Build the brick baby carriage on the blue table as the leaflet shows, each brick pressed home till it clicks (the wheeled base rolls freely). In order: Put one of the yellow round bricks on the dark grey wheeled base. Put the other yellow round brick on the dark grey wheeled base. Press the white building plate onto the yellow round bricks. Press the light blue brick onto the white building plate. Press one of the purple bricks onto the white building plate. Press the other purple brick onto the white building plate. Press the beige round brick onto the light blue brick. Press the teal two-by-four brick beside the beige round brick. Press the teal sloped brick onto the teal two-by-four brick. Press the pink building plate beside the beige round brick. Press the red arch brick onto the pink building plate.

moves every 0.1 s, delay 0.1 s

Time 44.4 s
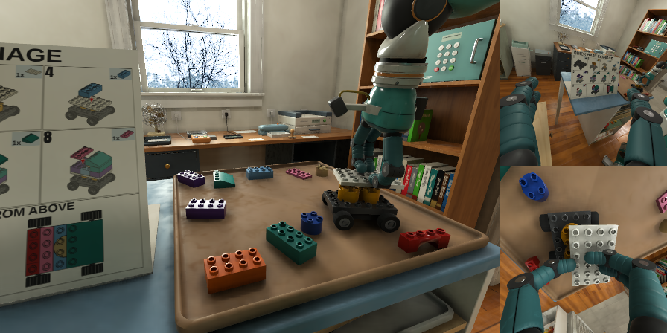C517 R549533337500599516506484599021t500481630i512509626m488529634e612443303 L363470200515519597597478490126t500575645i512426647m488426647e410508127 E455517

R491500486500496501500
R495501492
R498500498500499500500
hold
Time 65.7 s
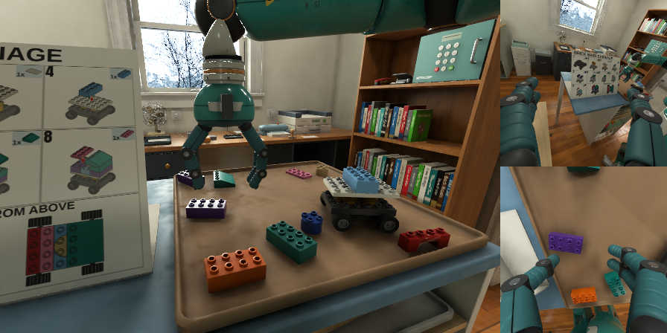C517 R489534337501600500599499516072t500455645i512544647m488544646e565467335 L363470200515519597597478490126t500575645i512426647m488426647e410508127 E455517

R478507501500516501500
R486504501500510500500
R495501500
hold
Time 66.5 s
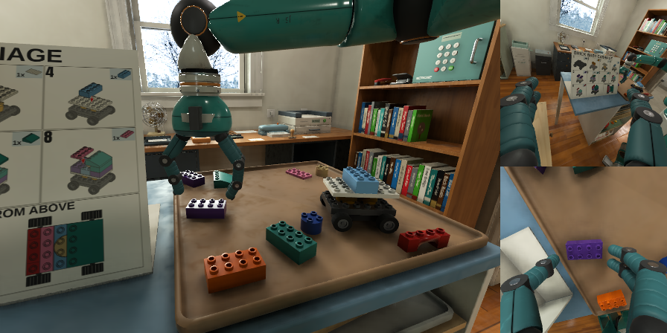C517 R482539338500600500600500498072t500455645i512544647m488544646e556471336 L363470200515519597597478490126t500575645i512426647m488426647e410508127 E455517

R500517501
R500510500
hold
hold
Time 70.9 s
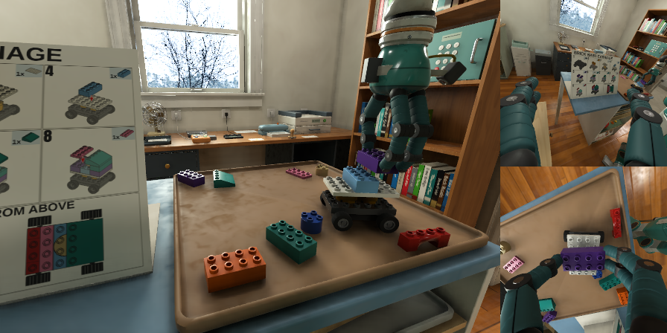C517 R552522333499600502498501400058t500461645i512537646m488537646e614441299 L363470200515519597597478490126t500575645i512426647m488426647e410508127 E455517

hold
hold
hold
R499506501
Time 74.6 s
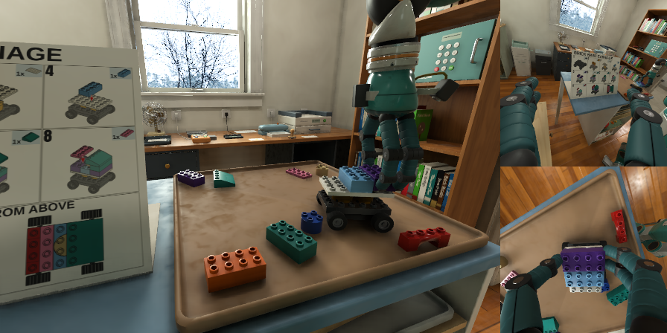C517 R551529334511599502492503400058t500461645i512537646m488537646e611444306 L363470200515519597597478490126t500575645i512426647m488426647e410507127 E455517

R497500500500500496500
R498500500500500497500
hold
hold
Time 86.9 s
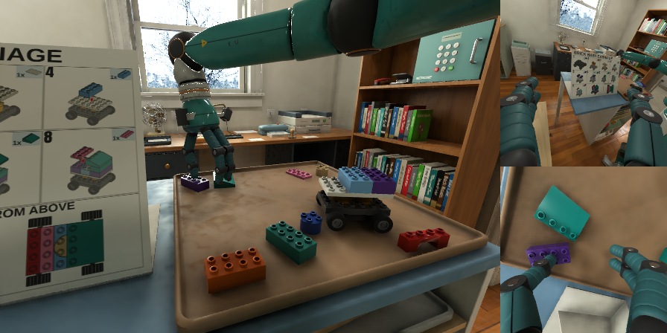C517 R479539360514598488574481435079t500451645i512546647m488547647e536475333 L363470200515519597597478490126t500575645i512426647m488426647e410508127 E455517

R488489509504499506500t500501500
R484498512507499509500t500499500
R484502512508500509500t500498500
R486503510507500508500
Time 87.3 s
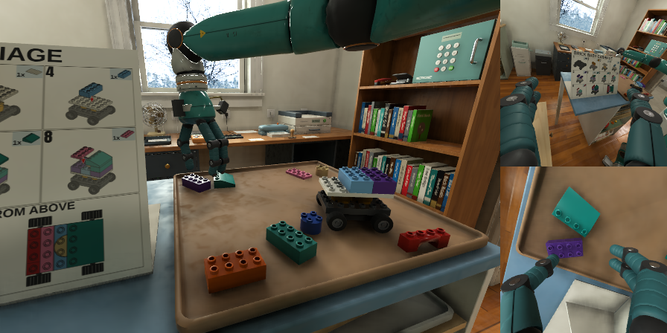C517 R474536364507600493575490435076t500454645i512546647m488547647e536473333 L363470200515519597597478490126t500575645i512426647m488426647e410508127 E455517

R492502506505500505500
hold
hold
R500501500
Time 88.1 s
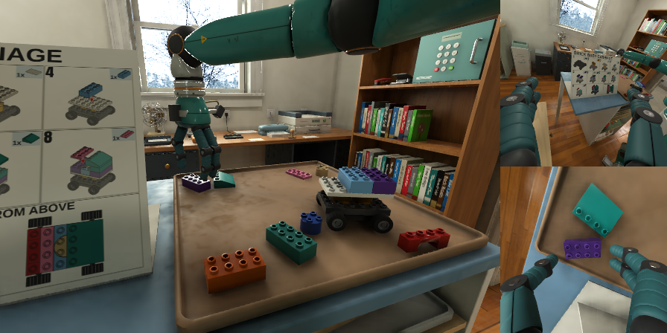C517 R470539368500600500576500435077t500453645i512546647m488547647e537475333 L363470200515519597597478490126t500575645i512426647m488426647e410508127 E455517

R499517501
R500510500
R500504500
hold
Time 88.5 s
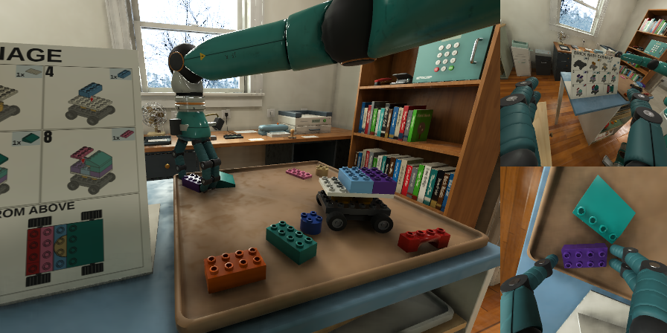C517 R469545368500600500576500435077t500453645i512546647m488547647e535478333 L363470200515519597597478490126t500575645i512426647m488426647e410508127 E455517

Rt500505500i500495500m500495500
hold
Ri500495500m500495500
Rt500505500i500495500m500495500
Ri500495500m500495500
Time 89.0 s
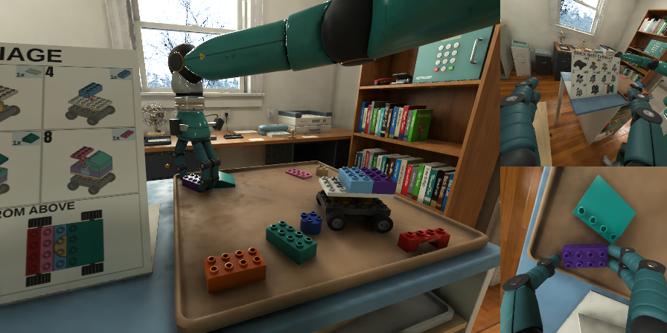C517 R469545368500600500576500435068t500457645i512542647m488542647e535478333 L363470200515519597597478490126t500575645i512426647m488426647e410508127 E455517

Rt500505500i500495500m500495500
Rt500505500i500495500m500495500
Rt500501500i500499500m500499500
Rt500506499i500495499m500496499
Rt500513498i500491499m500491499
Rt500517497i500488498m500488498
hold
Rt500517497i500486498m500487498
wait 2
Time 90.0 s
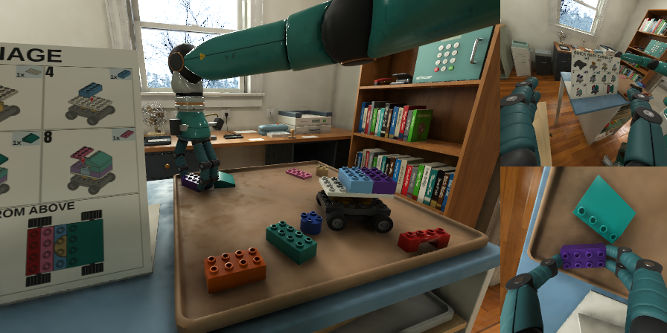C517 R469545368500600500576500435058t500462645i512537646m488538646e535478333 L363470200515519597597478490126t500575645i512426647m488426647e410508127 E455517

hold
hold
R500499500
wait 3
R501487499
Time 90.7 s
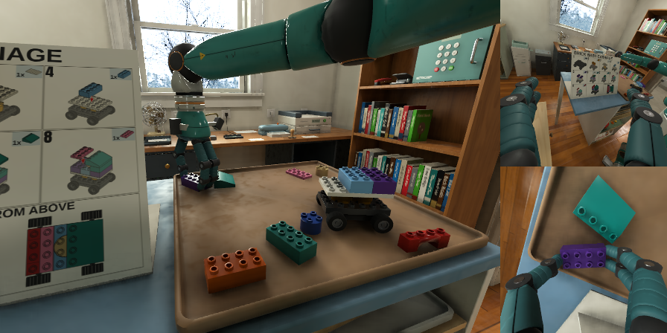C517 R469545368500600500576500435058t500462645i512537646m488538646e535478333 L363470200515519597597478490126t500575645i512426647m488426647e410508127 E455517

R504475498500501500500
R514471493500505500500
R526476486500510500500
R535482482500514500500
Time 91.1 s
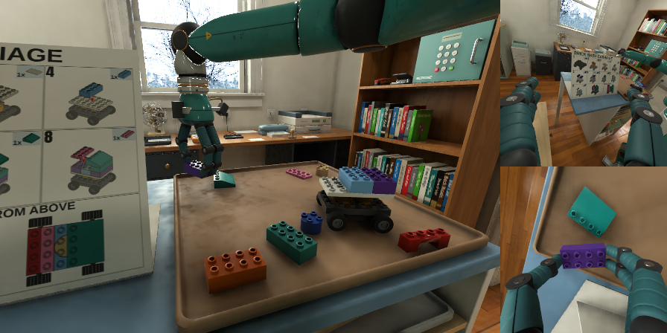C517 R474535366500600500573500432058t500462645i512537646m488538646e539474334 L363470200515519597597478490126t500575645i512426647m488426647e410508127 E455517

R540489480499517500500
R541492479499518500500
R541491479499518500500e546485496
R541492478499518500500e544483493
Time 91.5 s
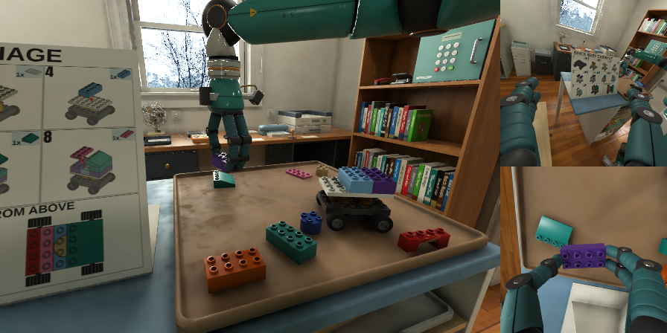C517 R490530357499600501554501416058t500462645i512537646m488538646e559469335 L363470200515519597597478490126t500575645i512426647m488426647e410508127 E455517

R542492478499519499500
R542493479499518499500
R541491479499518500500
R541491479499518500500
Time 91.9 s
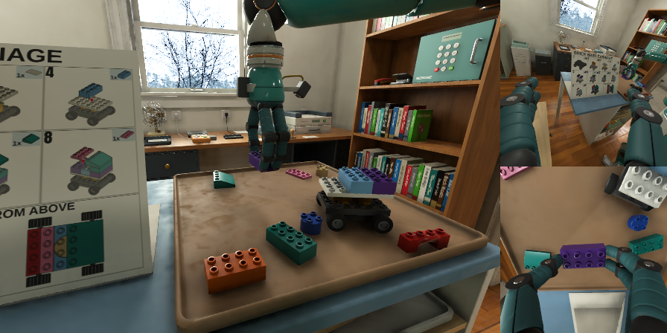C517 R508526348500600501529501404058t500462645i512537646m488538646e578462331 L363471200515519597597478490126t500575645i512426647m488426647e410508127 E455517

R541492479499518500500
R539492480499517500500
R536493481500516500500
R530497485500513500500
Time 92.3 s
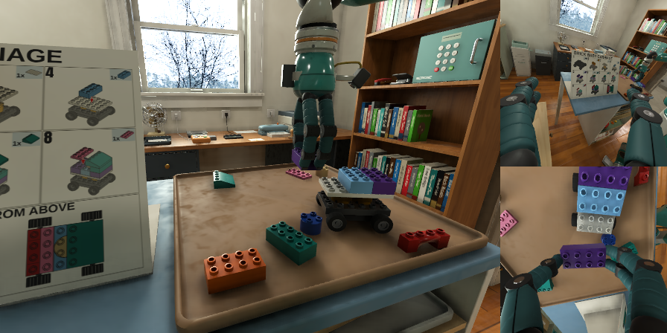C517 R525522339499600501504501400058t500462645i512537646m488538646e595454322 L363470200515519597597478490126t500575645i512426647m488426647e410508127 E455517

R523500489499510500500
R512501494499505499500
hold
hold
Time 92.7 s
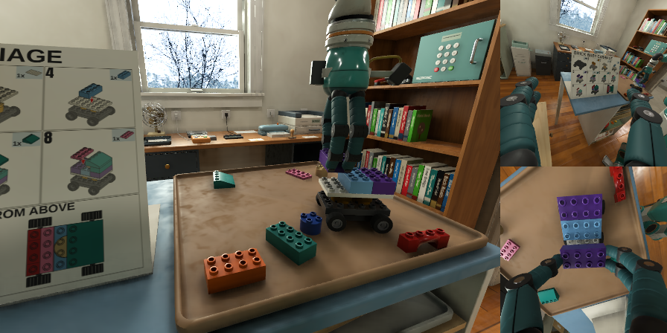C517 R533522335500600501491501400058t500462645i512537646m488538646e604449315 L363471200515519597597478490126t500575645i512426647m488426647e410508127 E455517

R500500500
R500501500
R501506501
R502512502500501501500
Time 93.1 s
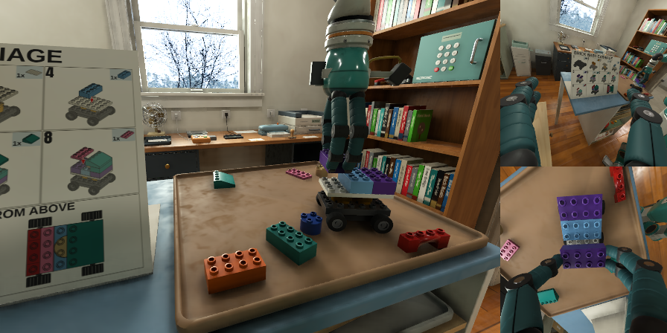C517 R533523335500600501492501400058t500462645i512537646m488538646e604449315 L363470200515519597597478490126t500575645i512426647m488426647e410508127 E455517

R502514501
R501511500
R500507500
hold
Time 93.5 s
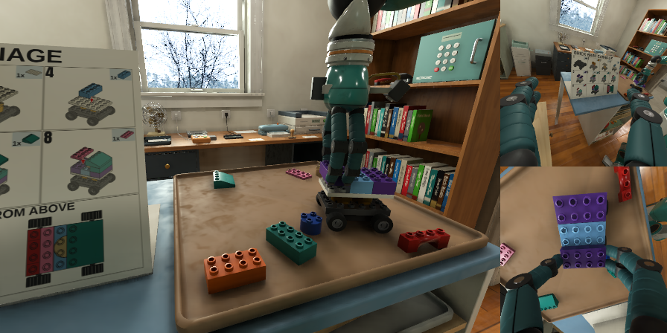C517 R534528336499600501491501400058t500462645i512537646m488538646e604450315 L363470200515519597597478490126t500575645i512426647m488426647e410508127 E455517

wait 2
R500501500
R501502500
R501503499
hold
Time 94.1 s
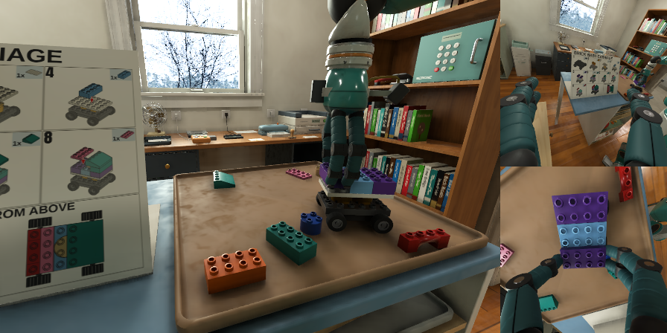C517 R534528336499600501491501400058t500462645i512537646m488538646e604450315 L363470200515519597597478490126t500575645i512426647m488426647e410508127 E455517

R500502500
R500502500
R500502500
R500502499
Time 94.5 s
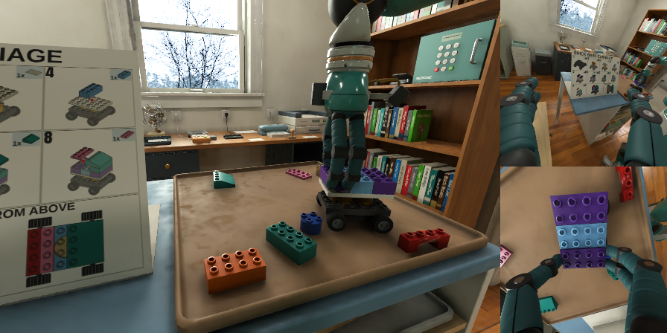C517 R534529335499600501491501400058t500462645i512537646m488538646e604450315 L363470200515519597597478490126t500575645i512426647m488426647e410508127 E455517

hold
R500502500
hold
hold
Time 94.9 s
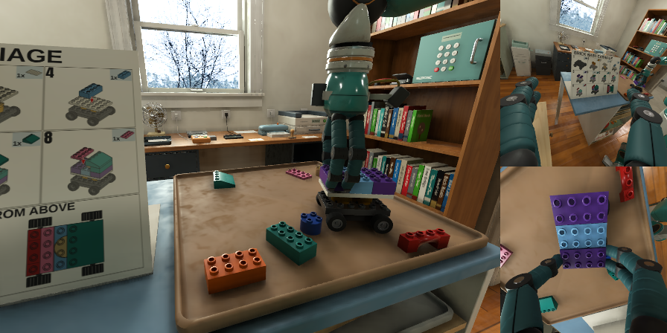C517 R534529335499600501491501400058t500462645i512537646m488537646e603450315 L363471200515519597597478490126t500575645i512426647m488426647e410508127 E455517

hold
R500501500
R500500500t500512498i500490499m500490499
Rt500504500i500497500m500497500
R500500500t500499500i500501500m500501500
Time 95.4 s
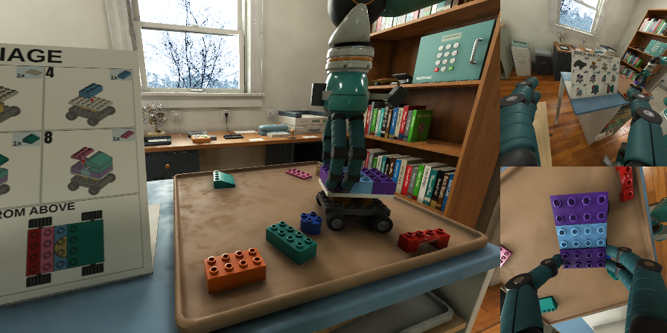C517 R534529335499600501491501400058t500462645i512537646m488537646e603450315 L363471200515519597597478490126t500575645i512426647m488426647e410508127 E455517

Rt500498500i500502500m500502500
Rt500497500i500503500m500503500
Rt500497500i500504500m500504500
Rt500497500m500503500
hold
R499498500
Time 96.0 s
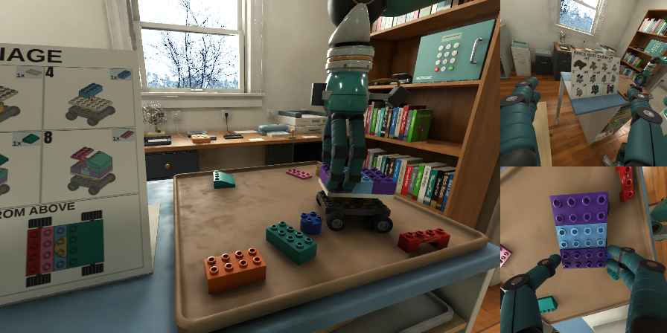C517 R534529335499600501491501400068t500457646i512542647m488542647e603450315 L363470200515519597597478490126t500575645i512426647m488426647e410508127 E455517

R496489500
R491482501
R481486502499500500500
R473494504499496500500
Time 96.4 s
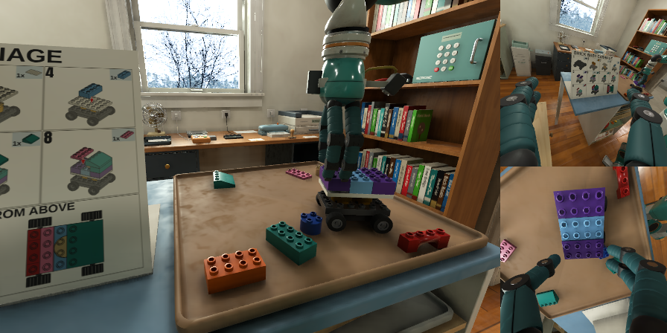C517 R531524336499600501491501400069t500456645i512542647m488542647e603450316 L363470200515519597597478490126t500575645i512426647m488426647e410508127 E455517

R480500503500478499500
R493500501501458499500
R500500500501448500500
R501500500501447500500
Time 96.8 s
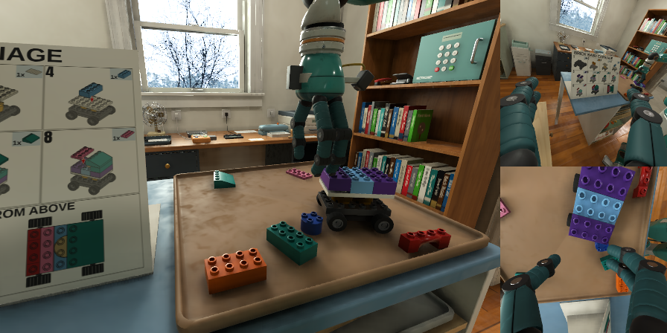C517 R525524337500600500532500405069t500456645i512542647m488542647e597454321 L363471200515519597597478490126t500575645i512426647m488426647e410508127 E455517

R500500500501447500500
R500500500501446500500e500498499
R500500500501446500500
R500500500501450500500
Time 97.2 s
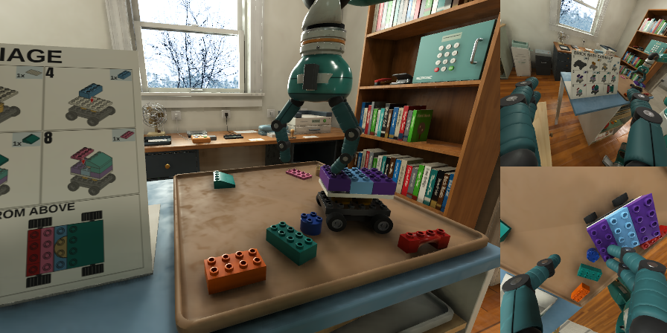C517 R525524337499600500590501456069t500456645i512542647m488542647e597454321 L363471200515519597597478490126t500575645i512426647m488426647e410508127 E455517

R500501500500468499500
R500500500
hold
hold
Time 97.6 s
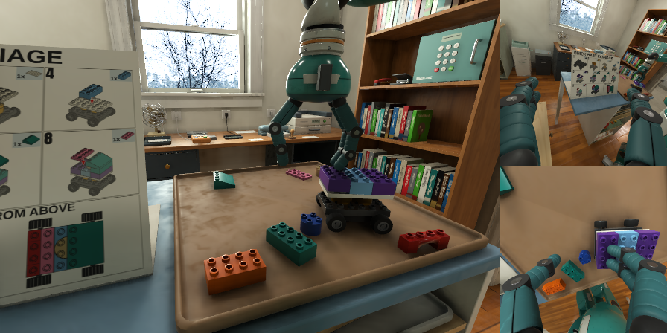C517 R525524337500600500600500493069t500456645i512542647m488542647e597454321 L363471200515519597597478490126t500575645i512426647m488426647e410508127 E455517

hold
R501501500
R501503500
R500505500
R500506500
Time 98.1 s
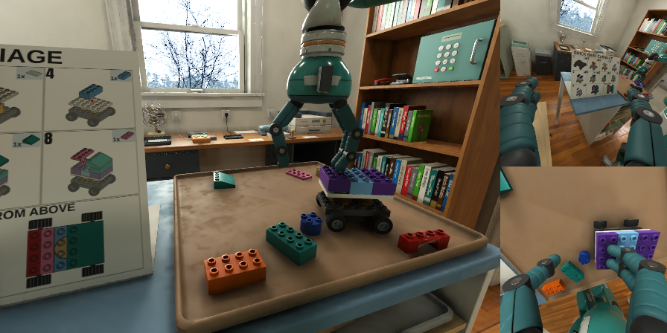C517 R525525337500600500600500492069t500456645i512543646m488542646e597454321 L363471200515519597597478490126t500575645i512426647m488426647e410508127 E455517

R500509500
R500512500
R500515500i500501501m500501501
R500517500
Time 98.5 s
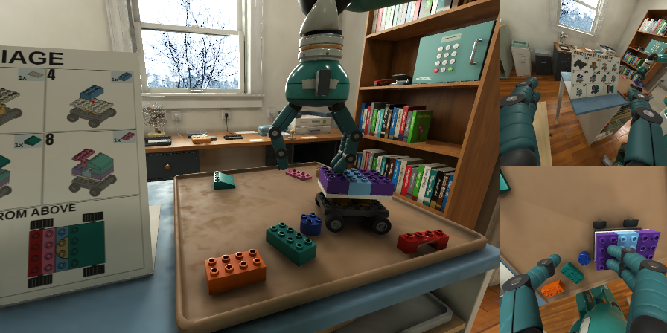C517 R525526337501600501600499492069t500456645i512542646m488542646e596455322 L363471200515519597597478490126t500575645i512426647m488426647e410508127 E455517

R501518500
R501518500
Ri500500502m500500502
Rm500500503
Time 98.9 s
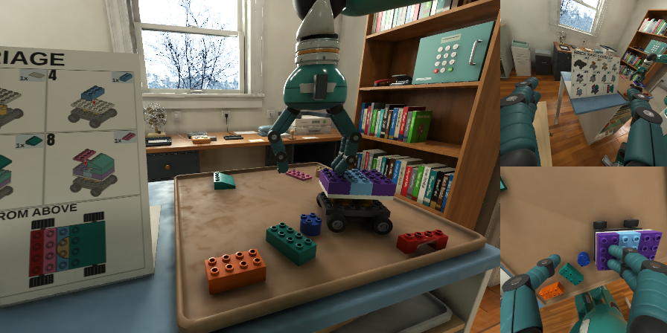C517 R525527337503600501600497492070t500456645i512544645m488544645e595456323 L363472200515519597597478490126t500575645i512426647m488426647e410508128 E455517

Ri500499503m500499503
hold
Rm500498503
Ri500496503m500496503
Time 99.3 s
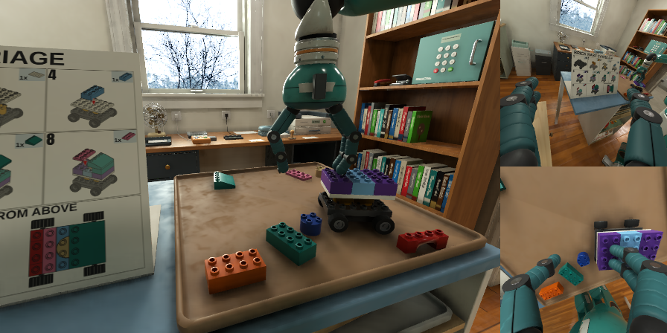C517 R525527337505600501600495492073t500456645i512546646m488546646e595457324 L363471200515519597597478490126t500575645i512426647m488426647e410508128 E455517

hold
Ri500494502m500494503
Ri500494502
Ri500494502m500494502
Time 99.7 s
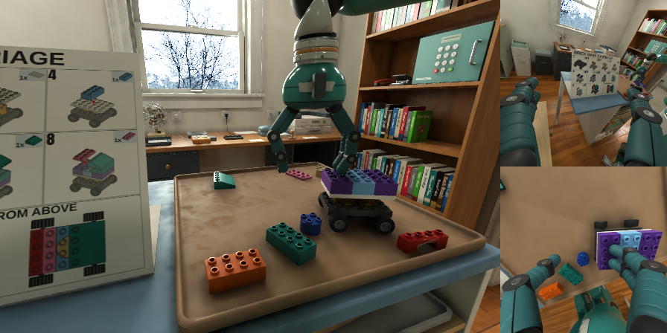C517 R525526337505600501600495492072t500456645i512545647m488546647e594457324 L363471200515519597597478490126t500575645i512426647m488426647e410508128 E455517

Ri500494502m500494502
hold
Ri500495501m500495502
Ri500495501
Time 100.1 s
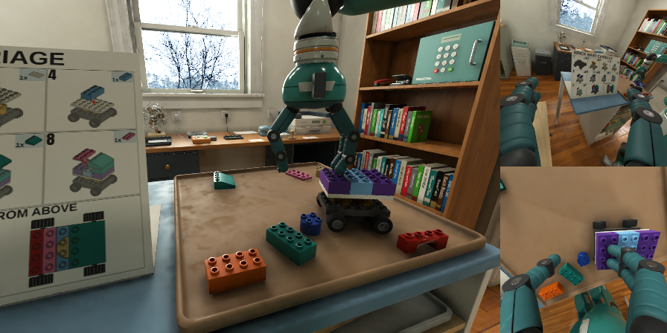C517 R525526337505600501600495492070t500456645i512543647m488543647e594457324 L363471200515519597597478490126t500575645i512426647m488426647e410508128 E455517

hold
Ri500497501m500497502
Ri500498501m500498502
Ri500499501m500499502
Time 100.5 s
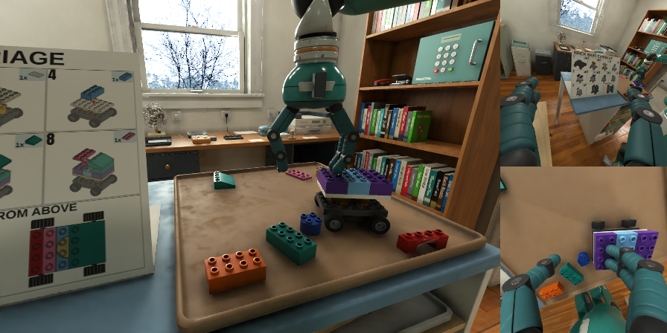C517 R525526337504600501600496492067t500456646i512540647m488540646e595456324 L363471200515519597597478490126t500575645i512426647m488426647e410508128 E455517

Ri500500501m500500502
Ri500501501m500501502
Rm500502502
Ri500502502
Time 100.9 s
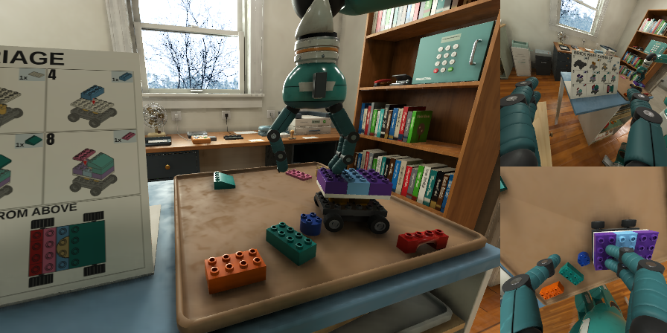C517 R525526337504600501600496492067t500456646i512540646m488540646e595456323 L363471200515519597597478490126t500575645i512426647m488426647e410508128 E455517

Ri500502502m500502503
Ri500502502m500502503
hold
Rm500501502
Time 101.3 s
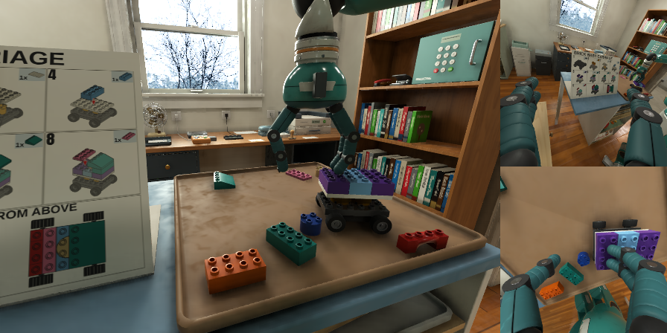C517 R525526337504600501600496492070t500456646i512543647m488543647e595456323 L363471200515519597597478490126t500575645i512426647m488426647e410508128 E455517

Ri500500501m500501502
Rm500500502
hold
hold
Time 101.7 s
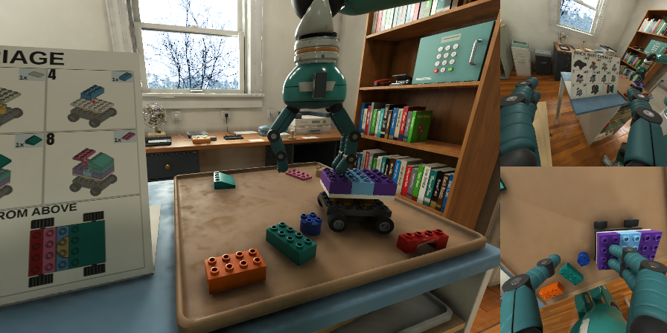C517 R525526337504600501600496492072t500456646i512545647m488545646e595456324 L363471200515519597597478490126t500575645i512426647m488426647e410508127 E455517

Ri500497501m500498502
Rm500497502
R501516500i500496501
R500507500500500503500m500496502
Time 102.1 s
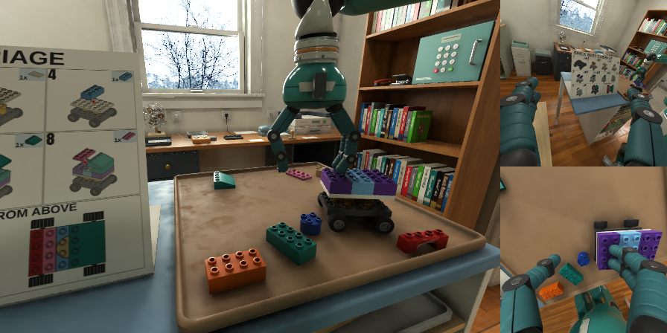C517 R525526337504600501600496492072t500456646i512545646m488545646e595456324 L363471200515519597597478490126t500575645i512426647m488426647e410508127 E455517

R500497501500500501500t500505500i500494501m500494501
R501487504t500512500i500488500m500488500
R505480510501502502500t500499500i500501499m500501499
R511488523501508502500
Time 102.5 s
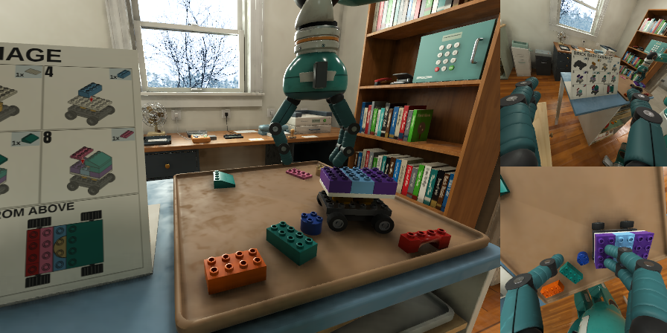C517 R525522338505600501600495492057t500463646i512537647m488537647e595455323 L363470200514519597597478490126t500575645i512426647m488426647e410508127 E455517

R516502537500513502500t500505500i500495500m500495500
R519512545499516501500t500510500i500489500m500489500
R520515546500517501500t500502500i500498500m500498500
R519516545500517501500t500508499i500493499m500493499e497503503
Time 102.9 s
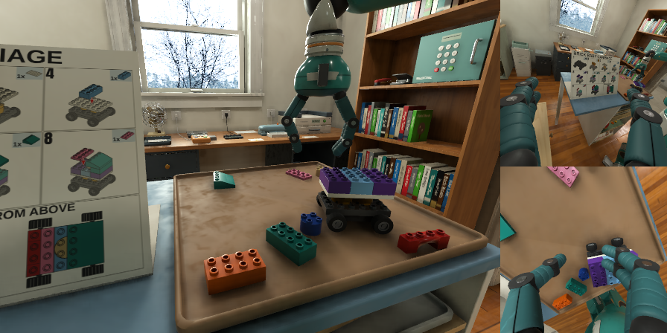C517 R532523354503600500596497472050t500466646i512533647m488533647e597455321 L363470200514519597597478490126t500575645i512426647m488426647e410508127 E455517

R519517544500517501500t500502500i500499500m500498500
R518517545501517501500t500508499i500494499m500493499
R519518544501516501500t500501500i500497500m500497500
R518517541501515501500t500505499i500496499m500496499
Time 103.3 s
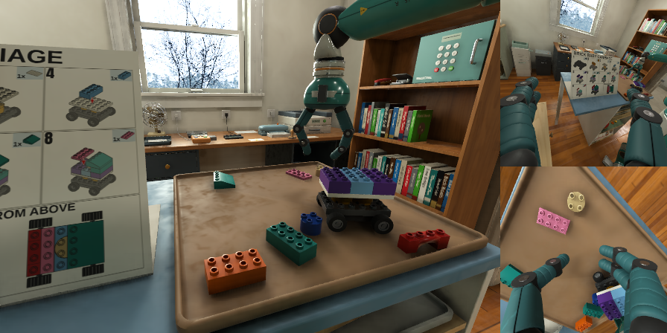C517 R540530373501600499586499449042t500471645i512530646m488529646e595457323 L363470200514519597597478490126t500575645i512426647m488426647e410508127 E455517

R516515536501514500500t500499500i500499500m500500501
R512512529501511500500m500501500
R508508521501508500500
R505505511
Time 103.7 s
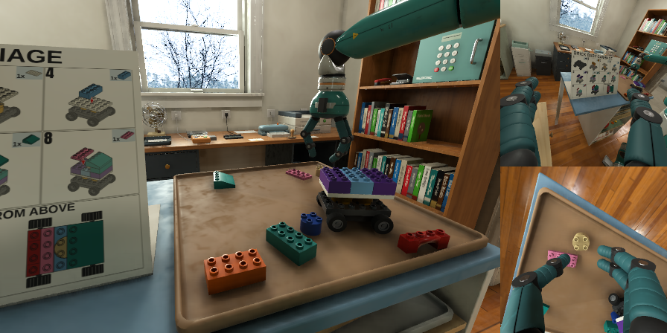C517 R547535387500600500575500434040t500471645i512528646m488528647e590463327 L363470200514519597597478490126t500575645i512426647m488426647e410508127 E455517

R502502504500501500500
R500501500
hold
R499503500
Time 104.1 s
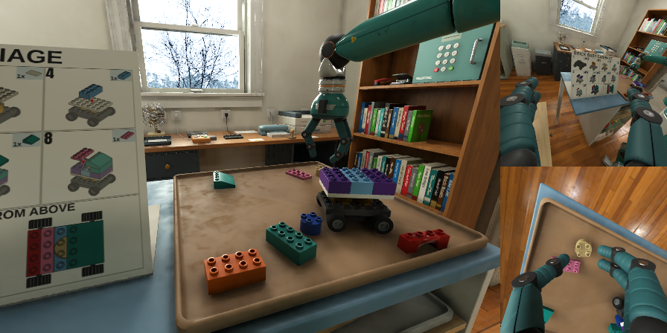C517 R547536389500600500574500433041t500471645i512528646m488529646e588464328 L363470200515519597597478490126t500575645i512426647m488426647e410508127 E455517

R499511501
R498519501
R499521500
R500517500
